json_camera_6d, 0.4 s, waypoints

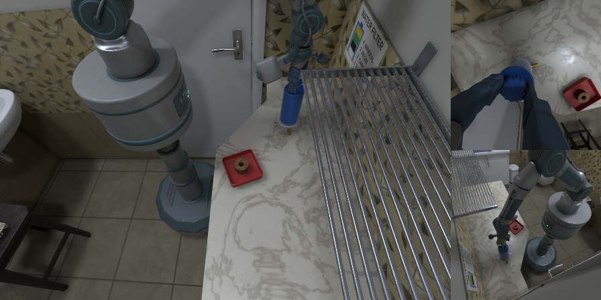R 245 -224 823, 10 56 82, -59 70 -40, 42. Camera 798, -10 -56 -83
{"arm": {"position": [0.245, -0.224, 0.823], "rotation": [0.799, 0.449, -0.400, -0.593, 0.699, -0.401], "gripper": 0.042}}

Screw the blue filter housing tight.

{"arm": {"position": [0.237, -0.235, 0.832], "rotation": [0.183, 0.807, -0.562, -0.978, 0.207, -0.020], "gripper": 0.032}}
